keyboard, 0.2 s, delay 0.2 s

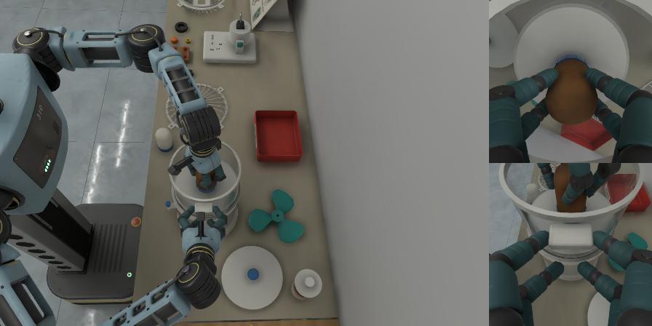R -45 817 303, -2 57 82, 100 0 3, 39, tips 19 -27 132, 19 28 131, -19 16 129, -19 -15 129. L -49 818 420, 0 100 0, -62 0 78, 24, tips 19 21 129, 19 -19 130, -19 -26 131, -19 29 131. Base. Camera 1100, 6 87 49, 100 -7 0

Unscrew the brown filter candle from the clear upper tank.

R> x15 thumb 0 3 -1 index 0 -4 -1 middle 0 -3 -1 ring 0 3 -2 L> x14 thumb 0 -2 -1 index 0 3 -2 middle 0 4 -3 ring 0 -5 -3
